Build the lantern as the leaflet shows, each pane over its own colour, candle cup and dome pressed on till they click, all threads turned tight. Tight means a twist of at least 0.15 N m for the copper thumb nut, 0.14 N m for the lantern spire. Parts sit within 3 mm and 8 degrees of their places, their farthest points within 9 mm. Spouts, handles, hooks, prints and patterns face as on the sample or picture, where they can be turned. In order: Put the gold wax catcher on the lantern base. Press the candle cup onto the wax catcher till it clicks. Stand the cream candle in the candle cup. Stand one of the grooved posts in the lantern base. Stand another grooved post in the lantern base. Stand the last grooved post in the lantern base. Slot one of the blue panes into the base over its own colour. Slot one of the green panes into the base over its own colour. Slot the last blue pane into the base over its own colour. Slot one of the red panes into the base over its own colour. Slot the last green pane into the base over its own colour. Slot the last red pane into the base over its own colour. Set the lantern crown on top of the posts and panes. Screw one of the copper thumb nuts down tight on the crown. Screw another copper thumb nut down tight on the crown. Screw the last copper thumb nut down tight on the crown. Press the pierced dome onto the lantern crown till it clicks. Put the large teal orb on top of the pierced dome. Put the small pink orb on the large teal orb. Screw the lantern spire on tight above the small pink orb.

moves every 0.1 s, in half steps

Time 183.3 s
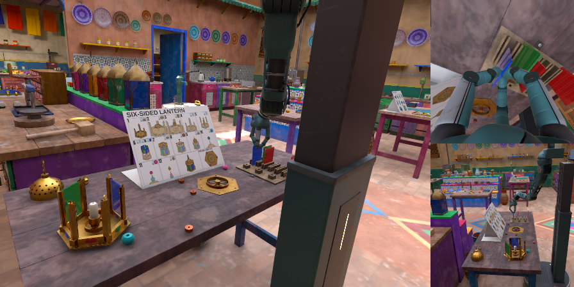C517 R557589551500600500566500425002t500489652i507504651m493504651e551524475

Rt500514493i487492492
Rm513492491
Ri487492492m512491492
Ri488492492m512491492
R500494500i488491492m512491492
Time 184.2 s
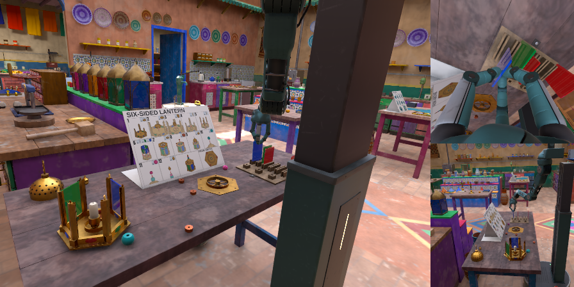C517 R557583551500600500566500425002t500489653i507504651m493504652e551525475

R474454472500486500500i488491492m511490492
R453460451500480500500i488490492m511490492
R437464433499478501500i488490492m511490492
R428468424499476501500i488490492m511490492
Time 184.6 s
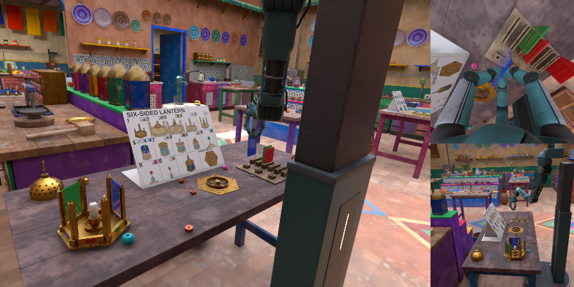C517 R546573540500600500576500436002t500489653i507504651m493504652e547529467

R427470423499476501500i488490491m511490491
R427470423499476501500t500514492i488490491m510489491
R427470423499476501500i488490491m510489492
R426472422499476501500i489489491m510489492
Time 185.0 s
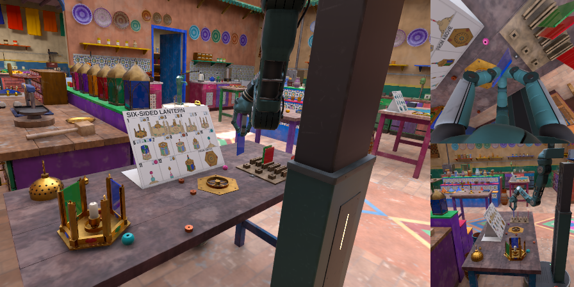C517 R531567524500600500587500450001t500489652i507504651m493504651e542534455

R424474423499476501500i489489491m510489492
R424474423499476501500i489489491m510489492
R426476422496474501500i489489492m509489493
R426476422496474501500i489489492m509489493
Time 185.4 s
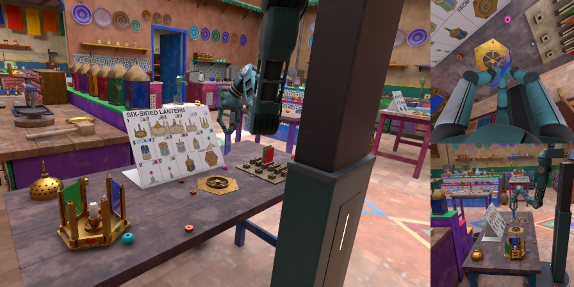C517 R515561507500600499594500467001t500489652i507504651m493504652e538536446

R426478424499476501500i489489492m509489493
R426478422500476503500i489489491m509489492
R426480422499476501500i489489492m509488493
R426480422499476501500i489489492m509488493
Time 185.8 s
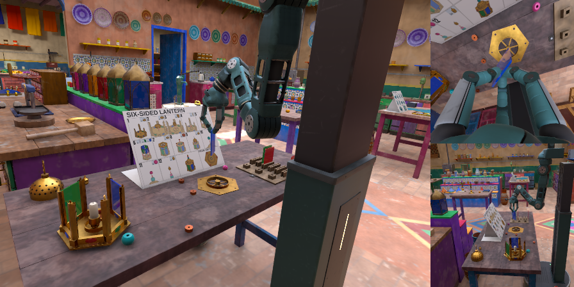C517 R499557490500600499599500484001t500489652i507504651m493504652e537537439

R424482423497476503500i489489492m509488493
R424482423497476503500i490489492m509488493
R423482421499476501500i490489492m509488493
R423484421500476503500i490489492m508488492
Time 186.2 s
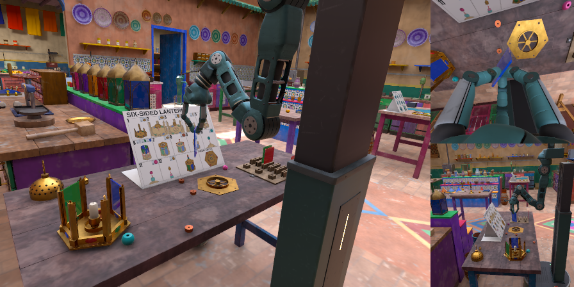C517 R483553473500600499600501502002t500489652i507504651m493504652e535537436

R423486421500476503500i490489492m508488492
R423486421497476503500i490489492m508488492
R423486421497476503500i490489492m508488493
R423488421499476501500i490489492m508488493
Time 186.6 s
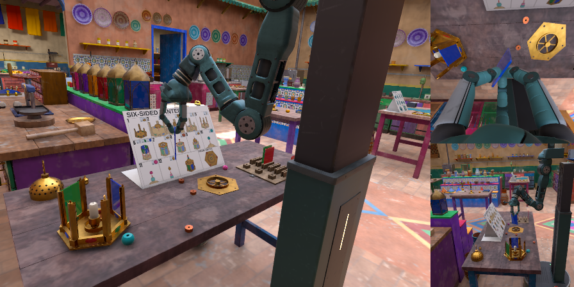C517 R467550457499600498598501520002t500489652i507504651m493504651e529537437

R423490421500476503500i490489492m508488493
R423492421500476503500i490489492m507488493
R423492421499476501500i490489492m507488493
R423492421499476501500i490489492m507488493
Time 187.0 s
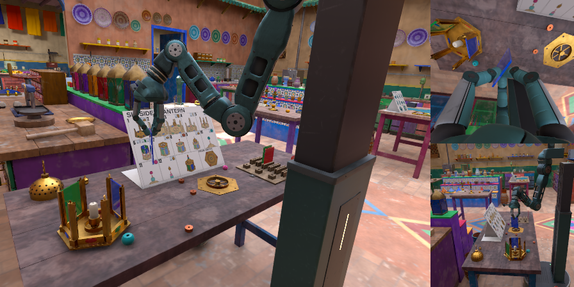C517 R451548440499600498593502537002t500489652i507504651m493504651e518535436

R423492421497476503500t500515492i491488492m507488493
R424494420498476504500i491488492m507488493
R424496420500476503500i491488492m507488493
R424498420500476503500i491488492m507488493
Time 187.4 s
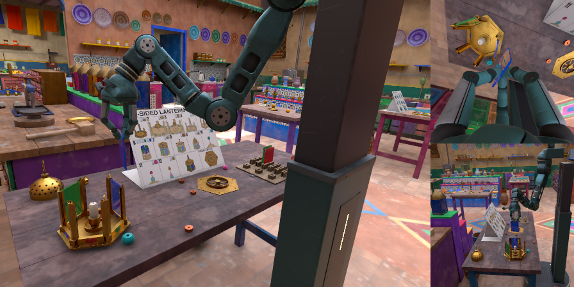C517 R435547422498600498585502553002t500489652i507504651m493504651e505530432

R423498421499476501500i491488492m507488494
R424500423497476503500i491488492m507488494
R424500423498476504500i491488492m507488494
R428504427500478503500i491488492m507488493
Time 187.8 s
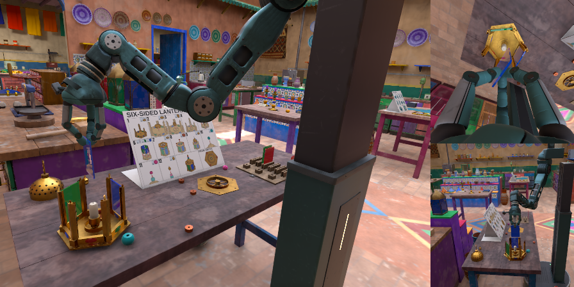C517 R419547406498600497574503567002t500489652i507504651m493504652e492523426

R435508435500478503500i491488492m507488493
R453516454500482503500i491488492m507488493
R477524478499488501500i491488493m507488494
R496522498i491487493m507488494
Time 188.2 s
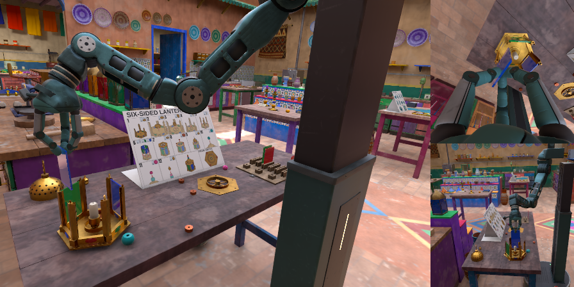C517 R411552397498600497566503575002t500489652i507504651m493504652e485517422

R501512504i491487493m507488494
Ri491487492m507488494
R501500501500500503500i491487492m507488494
Ri492487492m507488494
